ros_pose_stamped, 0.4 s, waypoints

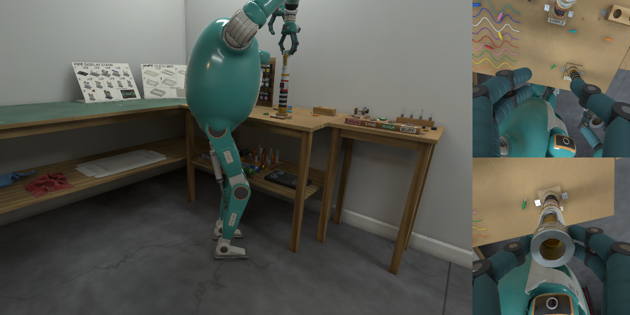R 316 134 1143, 0 -1 -100, 55 -83 0, 38, tips 0 -28 145, 12 26 146, -12 28 147. L 305 344 1263, 1 1 -100, 81 -59 0, 43, tips 0 30 146, 12 -30 146, -12 -29 147. Base. Camera -126 -1454 1074, 11 94 -32, 99 -10 3
right_pose: {position: {x: 0.3163, y: 0.1339, z: 1.1434}, orientation: {x: 0.957, y: 0.289, z: -0.003, w: 0.002}}
right_gripper: {position: 0.0380}
right_thumb: {thumb_x: 0.0000, thumb_y: -0.0281, thumb_z: 0.1451}
right_index: {index_x: 0.0115, index_y: 0.0261, index_z: 0.1465}
right_middle: {middle_x: -0.0115, middle_y: 0.0279, middle_z: 0.1468}
left_pose: {position: {x: 0.3052, y: 0.3445, z: 1.2629}, orientation: {x: -0.890, y: -0.455, z: -0.004, w: 0.002}}
left_gripper: {position: 0.0428}
left_thumb: {thumb_x: 0.0000, thumb_y: 0.0304, thumb_z: 0.1455}
left_index: {index_x: 0.0115, index_y: -0.0297, index_z: 0.1465}
left_middle: {middle_x: -0.0115, middle_y: -0.0292, middle_z: 0.1469}
base: {forward: 0.0000, left: 0.0000, turn_left: 0.000}

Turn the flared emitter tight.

right_pose: {position: {x: 0.3157, y: 0.1331, z: 1.1442}, orientation: {x: 0.940, y: 0.340, z: -0.004, w: 0.001}}
right_gripper: {position: 0.0231}
right_thumb: {thumb_x: 0.0000, thumb_y: -0.0117, thumb_z: 0.1395}
right_index: {index_x: 0.0115, index_y: 0.0145, index_z: 0.1428}
right_middle: {middle_x: -0.0115, middle_y: 0.0143, middle_z: 0.1427}
left_pose: {position: {x: 0.3048, y: 0.3439, z: 1.2630}, orientation: {x: -0.890, y: -0.455, z: -0.004, w: 0.001}}
left_gripper: {position: 0.0426}
left_thumb: {thumb_x: 0.0000, thumb_y: 0.0307, thumb_z: 0.1456}
left_index: {index_x: 0.0115, index_y: -0.0291, index_z: 0.1469}
left_middle: {middle_x: -0.0115, middle_y: -0.0291, middle_z: 0.1470}
